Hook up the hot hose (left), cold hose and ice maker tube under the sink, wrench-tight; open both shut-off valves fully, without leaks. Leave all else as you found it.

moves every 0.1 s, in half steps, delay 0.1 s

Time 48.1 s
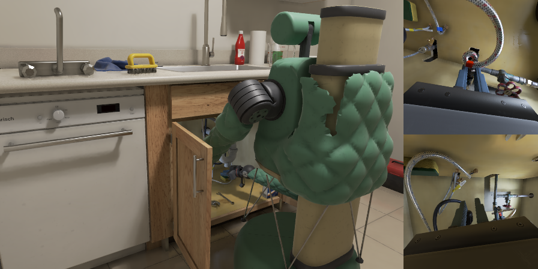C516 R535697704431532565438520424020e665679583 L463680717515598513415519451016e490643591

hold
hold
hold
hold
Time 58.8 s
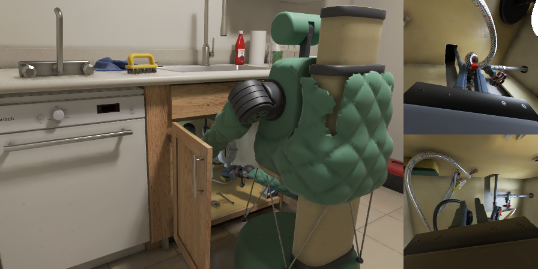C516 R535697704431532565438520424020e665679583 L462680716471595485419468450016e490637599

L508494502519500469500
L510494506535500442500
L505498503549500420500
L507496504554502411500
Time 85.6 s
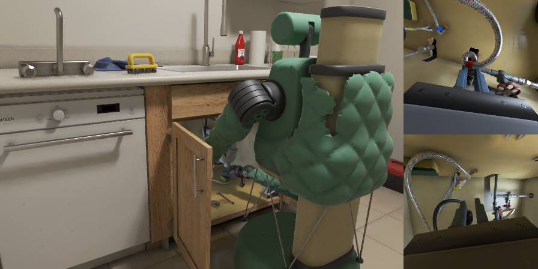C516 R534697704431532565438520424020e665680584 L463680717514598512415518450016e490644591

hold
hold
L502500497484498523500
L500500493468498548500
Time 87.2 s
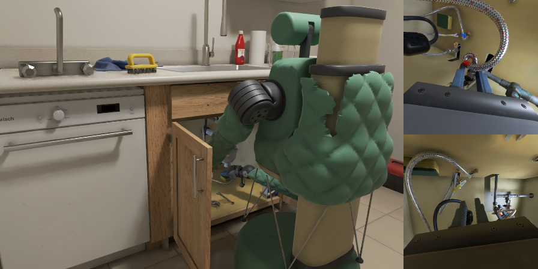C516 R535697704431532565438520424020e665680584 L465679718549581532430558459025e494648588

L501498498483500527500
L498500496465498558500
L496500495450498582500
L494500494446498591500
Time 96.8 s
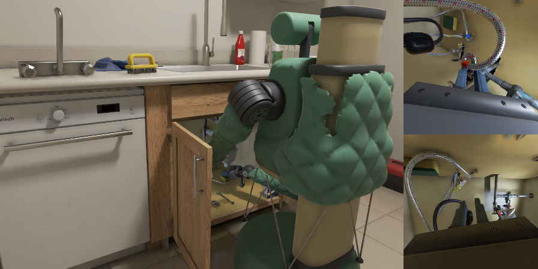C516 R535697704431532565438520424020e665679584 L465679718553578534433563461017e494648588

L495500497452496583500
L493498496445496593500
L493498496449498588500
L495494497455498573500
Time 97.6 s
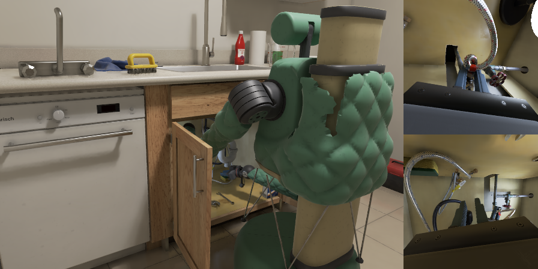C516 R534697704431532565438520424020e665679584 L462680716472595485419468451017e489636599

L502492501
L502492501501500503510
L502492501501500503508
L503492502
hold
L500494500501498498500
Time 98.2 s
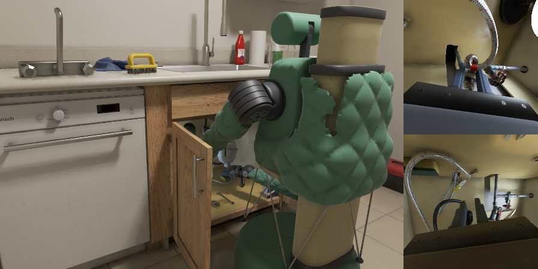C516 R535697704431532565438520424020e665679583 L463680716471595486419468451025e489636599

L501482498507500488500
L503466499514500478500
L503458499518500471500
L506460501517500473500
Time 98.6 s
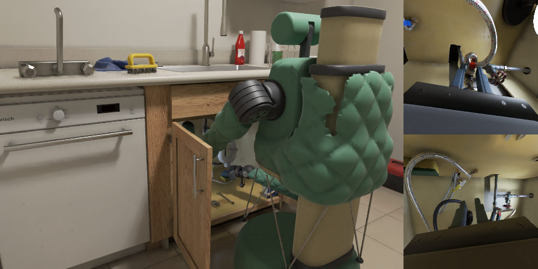C516 R535697704431532565438520424020e665679584 L463676717479597490417477449025e489637598

L504474500511500481500
hold
hold
hold
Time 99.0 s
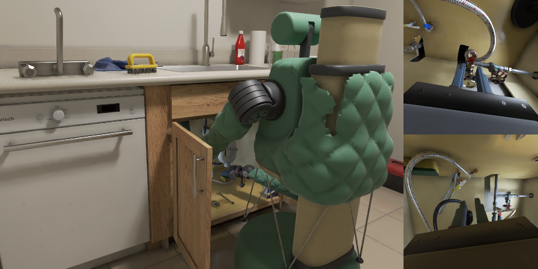C516 R535697704431532565438520424020e665679583 L464671717492600499415493448025e488639596

hold
R506502501501502498500 L512486488507496488500
R513506506500504496500 L526474476516492474500
R522512511501506494500 L545470457527492467500e521560438
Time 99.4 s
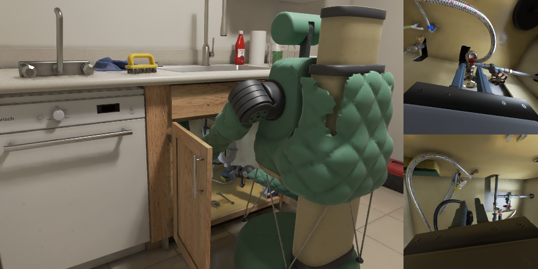C516 R535698705432533565437520425020e665679583 L465670715498600502416499446025e489640595

R526516516502508492500 L561472446536496468500
R528520515501508491500 L572486436541506478500
R527518514501508491500 L580500434543514491500
R525516513500508493500 L586516436542520497500
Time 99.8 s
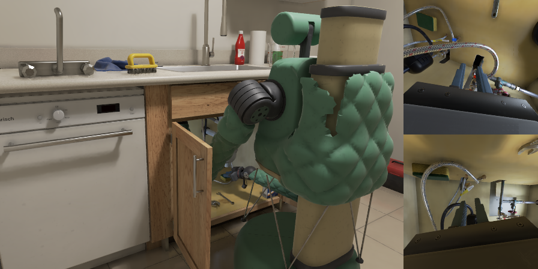C516 R541701708437536569435525428020e663680580 L479666704516595528418528451025e496655578

R518512509500506496500 L587526443540522499500
R511506505500504496500 L582546461537520501500
R503500502 L576566483530520504500
L562584505521518508500
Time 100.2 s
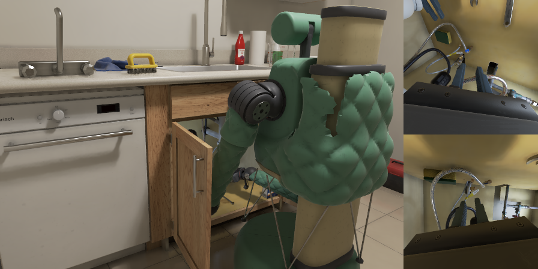C516 R544704709441538571433527431020e661680577 L496673695521584550412538472025e506669554

L546592524513514510500
L542594535507514511500
L541594544503514514500
L543582557502518515500
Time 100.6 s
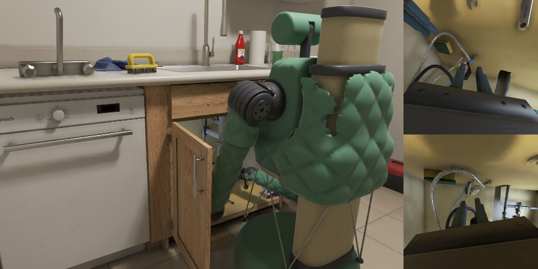C516 R544704710441538571433527431020e660680577 L506693700521582554407533485025e512673548

L545572568498522518500
L542556577496528521500
L543546587494530522500
L540540592492532521500
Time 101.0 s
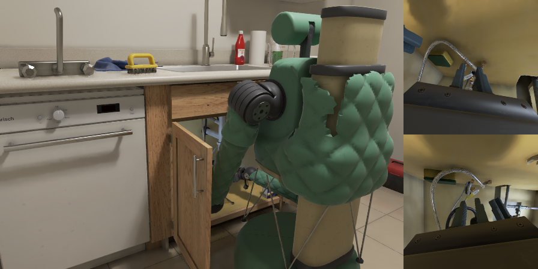C516 R544704710441538571433527431020e660680577 L515707715518585549402520502025e512669560

L532538590490530517497
L508530571483524508500
L489522545479514499497
L485510521485508498500
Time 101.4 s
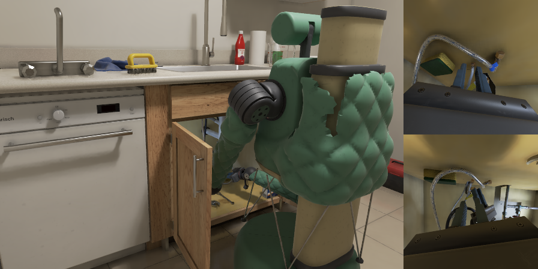C516 R544704710441538571433527431020e660680577 L519716731519591537403513519022e512657583

L492502509492504498500
hold
L497494501
hold
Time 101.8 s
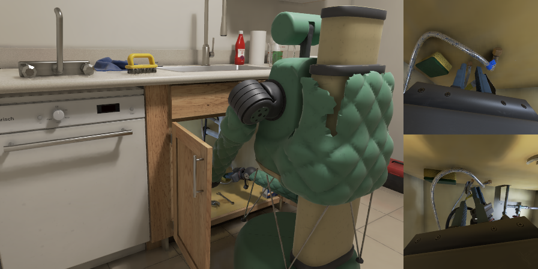C516 R544704710441538571433527431020e660680577 L518717733521593531403516520022e511652591

hold
hold
hold
R498496499
R497496501
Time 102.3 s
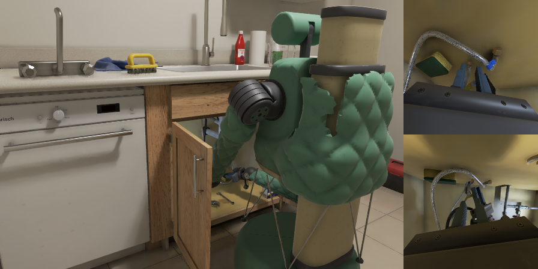C516 R544704710441538571433527431020e660680577 L517717733521593531403515520022e511652591

hold
hold
hold
L502502504500492500500
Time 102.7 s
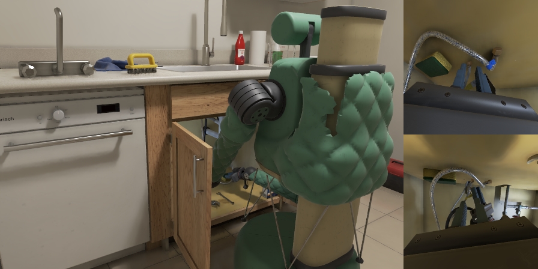C516 R543704710441538571433527431020e660680577 L517717733521593531403515520022e511652591

L505506508500484500500
L509512512499478497500
L509516515499474497500
L509520515499478497500
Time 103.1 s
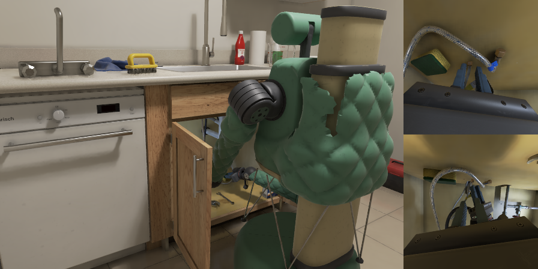C516 R543704710441538571433527431020e660680577 L518719735519592533402516511022e513652592

L507520511500488500500
L504516509500496500500
L501512505
L501504503
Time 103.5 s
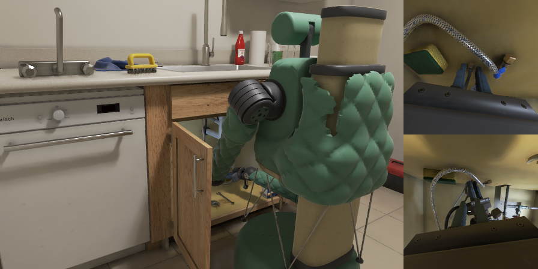C516 R543704710441538571433527431020e660680577 L520723738516593534401517501022e517651595

hold
hold
L500500500500500500478
hold
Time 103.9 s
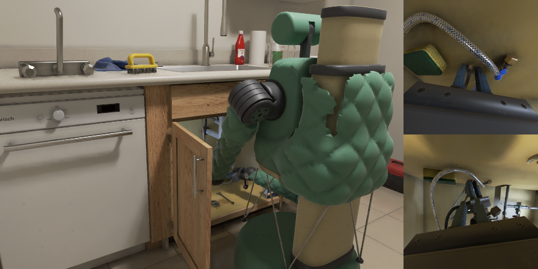C516 R543704710441538571433527431020e660680577 L520724738516593534401517501022e517651596

hold
hold
hold
hold
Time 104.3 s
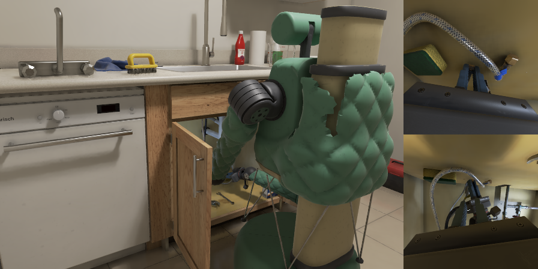C516 R543704710441538571433527431020e660680577 L520724738516593534401517501012e517650596

hold
hold
L497490501505506496500
L493482500508512491500
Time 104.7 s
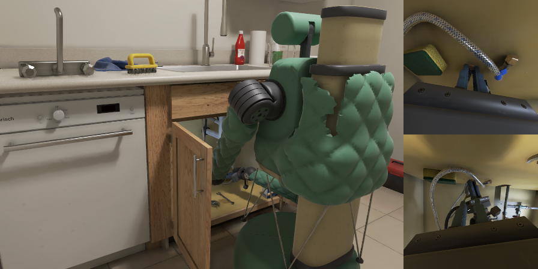C516 R543704710441538571433527431020e660680577 L520724738516593534401517501012e517650596

L486478501517524484500
L485482502524532480500
L486484508534534486500
L493482515543532496500
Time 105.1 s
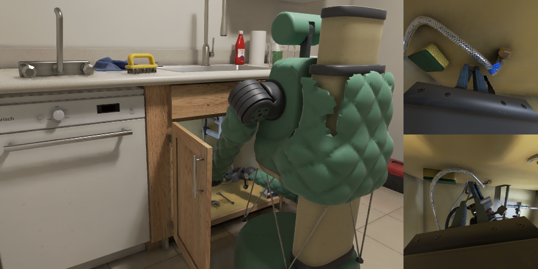C516 R543704710441538571433527431020e660680577 L517721739530586540405525518012e513651593

L498480515546528505500
L501476517547524508500
L505476519547524508500
L503478518549524509500
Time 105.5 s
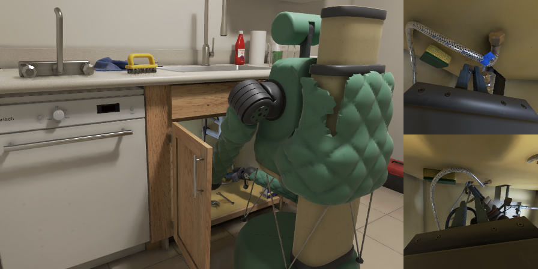C516 R543704710441538571433527431020e660680577 L517718742540572557411515544012e512655588

L503476518548522513500
L502476515548516518500
L499476513543508526500
L494480510538498533500
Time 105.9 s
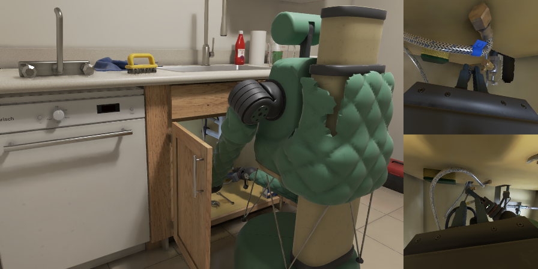C516 R543704710441538571433527431020e660680577 L517714746544554572419489558012e513657585

L489480510532488540500
L489484507524480541500
L490484505519480535500
L493486503513486524500
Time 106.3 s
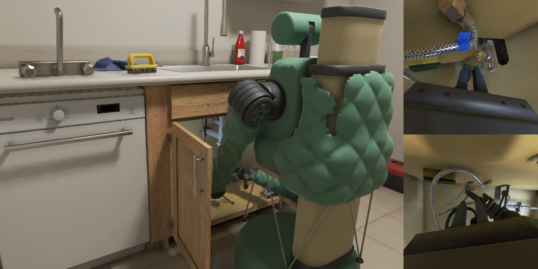C516 R543704710441538571433527431020e660680577 L515711748525546585424456547012e517662579

L496490502508492514500
hold
L500496500502498501500
hold
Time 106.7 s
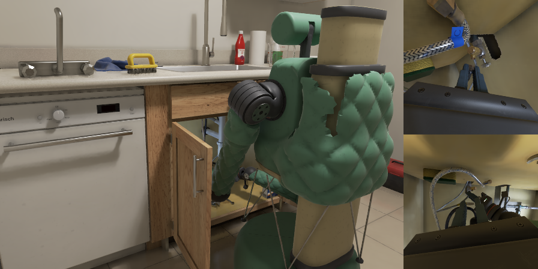C516 R543704710441538571433527431020e660680577 L514710749514543589427444539012e521664577

hold
hold
hold
hold
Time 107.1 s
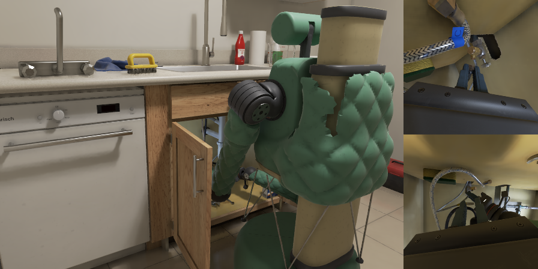C516 R543704710441538571433527431020e660680577 L514710749514543589426444538012e522664577

hold
L494504499499500502500
L489512498498498503500
L489514498
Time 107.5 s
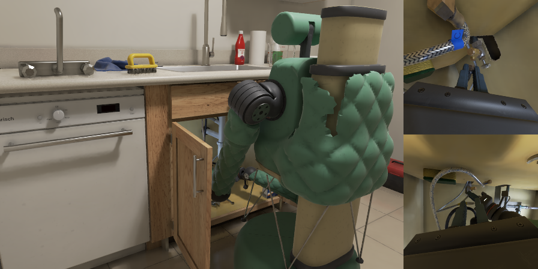C516 R543704710441538571433527431020e660680577 L513711749513544589427444539012e522664577

L492508498e502496508
Le501496505
L497500498497502501500
L498500499484518500500
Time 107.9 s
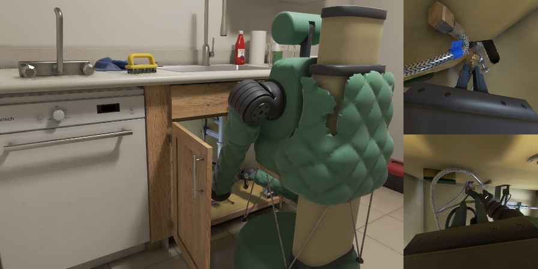C516 R543704710441538571433527431020e660680577 L512713748513544589427444539012e522663577

L499502497471534498500
L499502497466542498500
L499502497468542499500
L501496498478528501500
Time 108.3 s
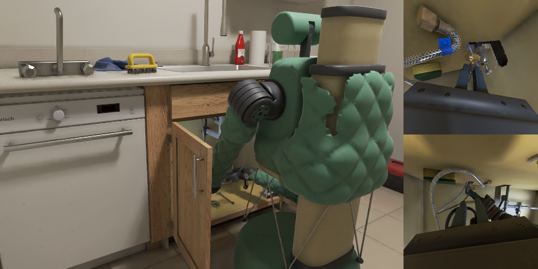C516 R543704710441538571433527431020e660680577 L513713748534560573438456565012e511657584

L503492499
L504490500
hold
hold
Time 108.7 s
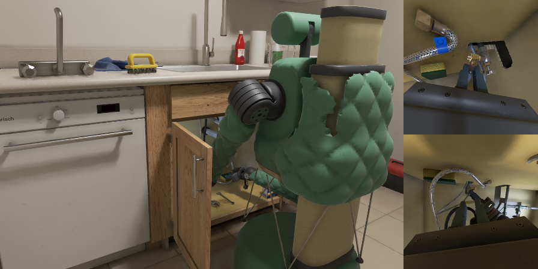C516 R543704710441538571433527431020e660680577 L513713748539565565444460573012e506652590

hold
hold
hold
hold
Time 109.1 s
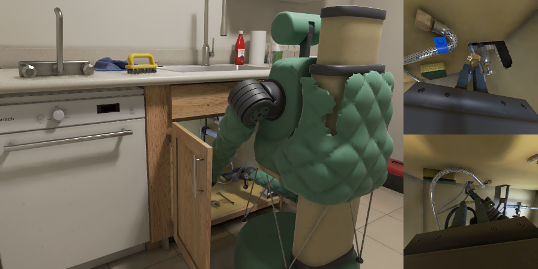C516 R543704710441538571433527431020e660680577 L513713748539565565444460573012e506652589

hold
L504494498487520499500
L502496497471538498500
L502498497466542498500
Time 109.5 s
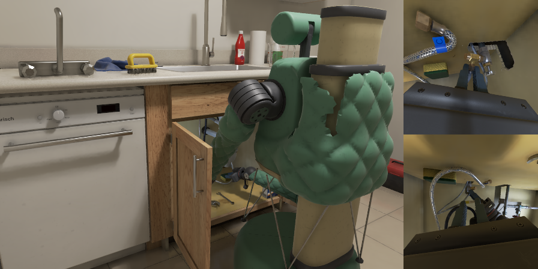C516 R543704710441538571433527431020e660680577 L513713748545569557450466580012e505649592

L502498497471538498500
L502496497478528498510
L501496498488516500509
L501496498
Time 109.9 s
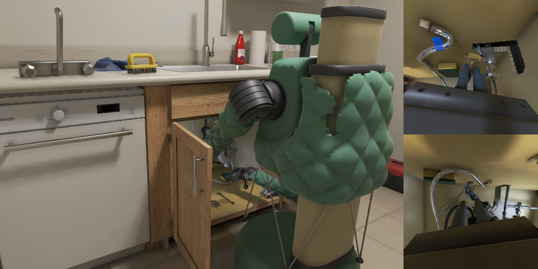C516 R543704710441538571433527431020e660680577 L513713747557576530471485595021e504630613

L499496497502498504500
L500494500508490502500
L499496502520478498500e485562437
L499496502533466497500e474582409
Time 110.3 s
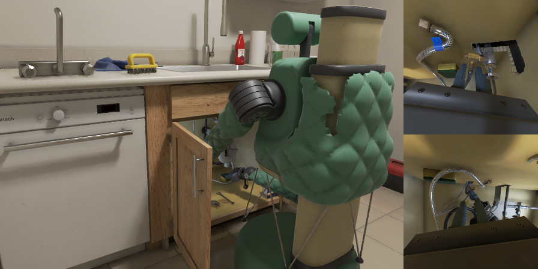C516 R543704710441538571433527431020e660680577 L513713748555576535468481593021e504631612

L500498500539456498500
L500496504548442501500
L497496505553430505500
L499494502550432507500e576584410
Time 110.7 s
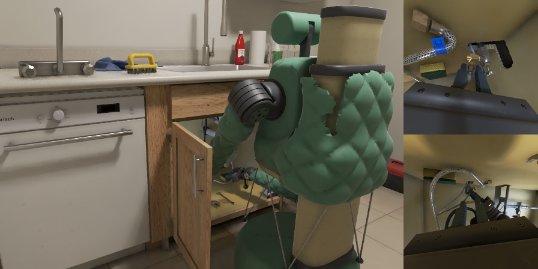C516 R543704710441538571433527431020e660680577 L513713749535561571440457567021e502649590

L500488504541442506500
L500490504532450505486
L500496500521462504500
L499500497
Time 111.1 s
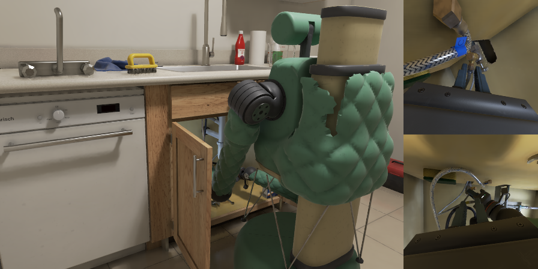C516 R543704710441538571433527431020e660680577 L513712749501540591424441527013e523664577

L499500497490508501500e479494508
L502502497469538500500e385470523
L502504497454558498495
L501506494444568496500e364410588
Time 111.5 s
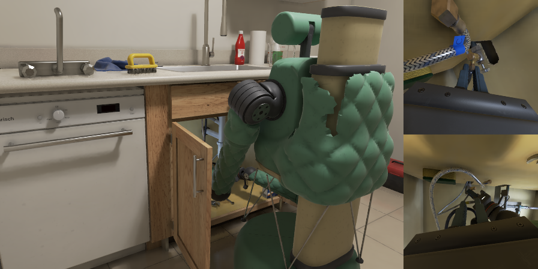C516 R543704710441538571433527431020e660680577 L513713749512551585428445543013e522663578

L501506494443570498500
L501504494452560499500
L501502494462548500500
L500502496469540500510
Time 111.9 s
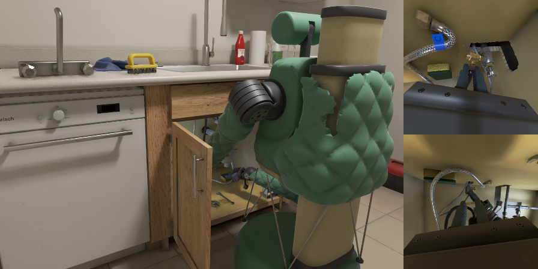C516 R544704710441538571433527431020e660680577 L514713748546575548456472585012e502643598

L499500495477530500509
hold
L499494497507494500500
L501492503524474496500
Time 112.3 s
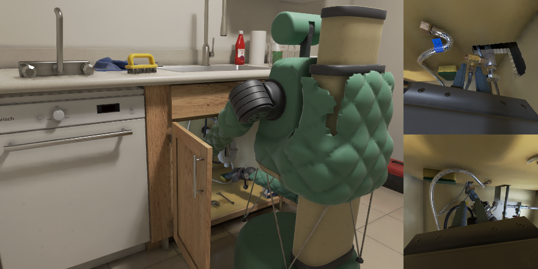C516 R543704710441538571433527431020e660680577 L513714748552579531471483594021e504629613

L497496501535464493500e484590403
L498496503544452497500
L497494505553438502500
L498492503556430504500
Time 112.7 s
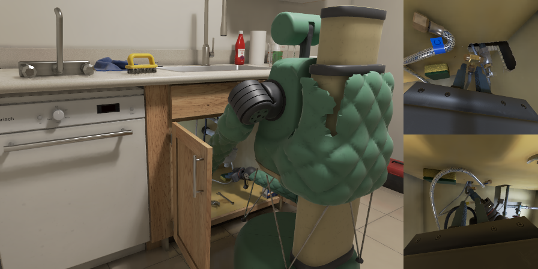C516 R543704710441538571433527431020e660680577 L513714749540566563446461575021e501646595

L496490502549436504500e605578424
L499492502539444505500e644558457
L499492502530452504486e651536482
L501498498518470504500e603518497
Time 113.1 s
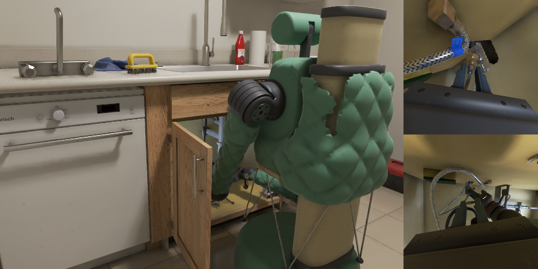C516 R543704710441538571433527431020e660680577 L512712749505543590425442531021e520663578

L501500498503492502500
L500500500481520500500e432482515
L503502499462546498500e363456536
L503506499448564496495
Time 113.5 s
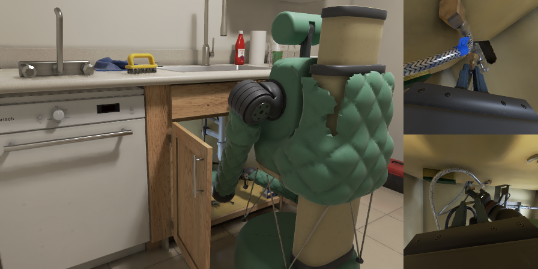C516 R543704710441538571433527431020e660680577 L513712749506546588426443535013e526664577

L502508497443570498500e387402604
L503506495447566498500e445394621
L503502495456556499500
L502502497466544498500
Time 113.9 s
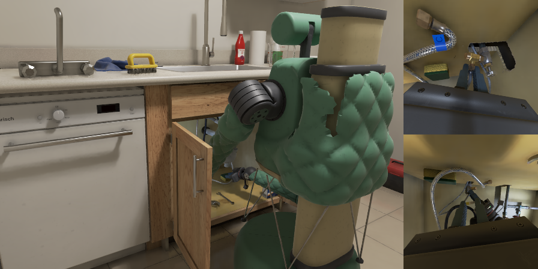C516 R544704710441538571433527431020e660680577 L513713748543573552453469583013e502647594

L502500497471536498500
L500500496481524500500
hold
L499498497
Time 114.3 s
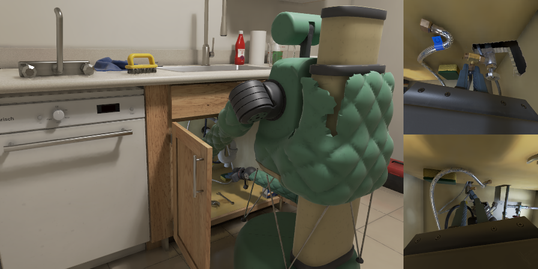C516 R543704710441538571433527431020e660680577 L514714748553580528472485595012e504628614

hold
hold
hold
L499498497500500500510
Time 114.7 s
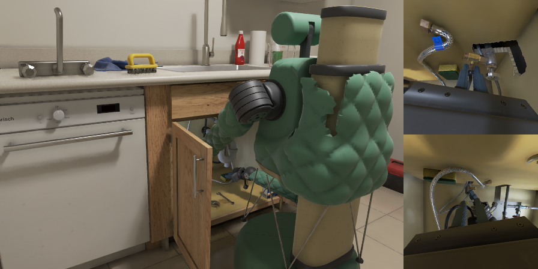C516 R543704710441538571433527431020e660680577 L514714748553580529472484595012e504628614

L498498499504496500509
L499498502517482499500
L499496502531468495500e481580416
L498496499539460493500
